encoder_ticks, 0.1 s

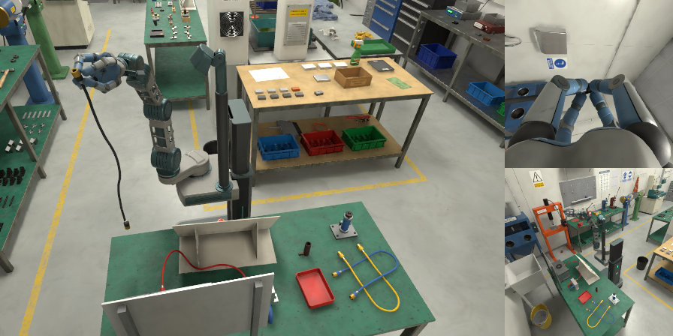R joints -33 -32 -8 44 -3 38 45, 353 445 851, 37 88 29, 53 -46 71, 12, tips 0 -16 159, 15 0 157, 0 15 157, -20 0 159. Torso joints 567. Base. Camera 112 1363 1271, -19 -73 -66, -97 22 4
1674,1689,1957,2543,2009,2477,2557,12,0,-16,159,15,0,157,0,15,157,-20,0,159,567,0,0,2048

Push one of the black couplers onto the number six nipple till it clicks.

1668,1693,1954,2545,2012,2478,2553,0,0,-11,157,15,0,156,0,15,157,-15,0,157,567,11,0,2048
